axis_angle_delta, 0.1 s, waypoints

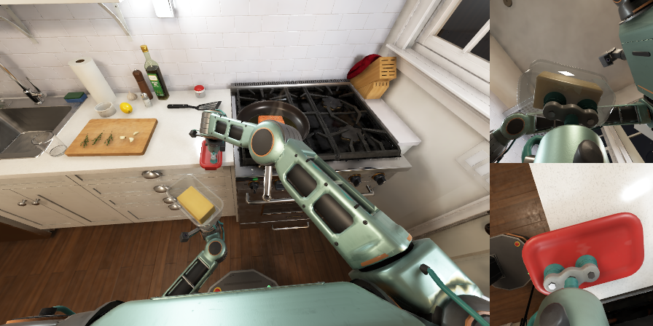R 647 98 932, 8 16 -98, 100 -2 8, 0. L 344 106 1065, 0 0 100, -71 -71 0, 0. Camera 125 -5 1553, 61 -5 -79, -7 -100 0

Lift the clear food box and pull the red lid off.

right position: -0.1 0.0 -1.0; rotation: 0.65 -0.70 0.30 0.5
left position: 0.0 0.0 0.0; rotation: 0.11 0.99 0.06 0.2
